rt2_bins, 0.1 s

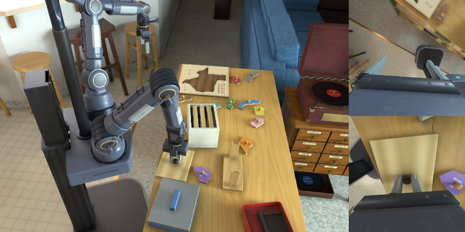R 353 -201 24, -1 0 -100, 84 -53 0, 23. L 381 461 295, 0 0 -100, 0 -100 0, 110. Base. Camera 49 -1127 1145, 23 72 -65, 95 -31 0

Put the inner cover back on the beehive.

0 129 128 135 128 128 128 255 128 128 128 128 128 128 0 128 128 128
